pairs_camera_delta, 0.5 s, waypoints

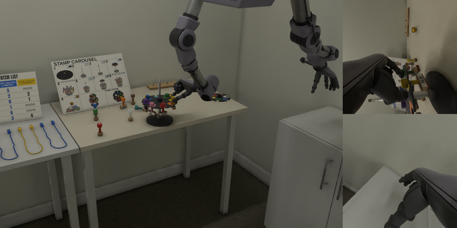R 764 -127 1822, -1 91 41, 87 -19 45, 96, tips 15 -12 123, 26 105 124, 5 106 125, -16 106 122, -40 102 103. L 13 -91 1865, -83 54 12, 24 56 -80, 19, tips 14 -23 125, 23 -70 125, 5 -44 72, -11 -40 64, -27 -38 58. Base. Camera 1608, 1 -91 -41

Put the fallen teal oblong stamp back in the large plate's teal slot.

L: position x=+18 y=-13 z=-3 grip=-1 thumb thumb_x=+1 thumb_y=+0 thumb_z=+0 index index_x=+0 index_y=+1 index_z=+0 middle middle_x=+0 middle_y=+0 middle_z=+2 ring ring_x=+0 ring_y=+0 ring_z=+1 little little_x=+0 little_y=+0 little_z=+0 | base forward=+0 left=+0 turn_left=+0.0
